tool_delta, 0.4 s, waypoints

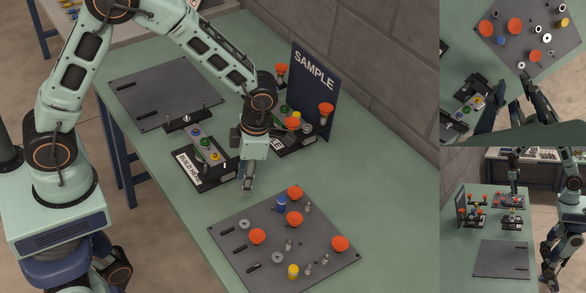R 56 938 798, -9 100 -1, 7 0 -100, 40. Base. Camera 1935, 0 72 70, 100 0 0

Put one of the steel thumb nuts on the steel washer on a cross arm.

R560619517500509507500
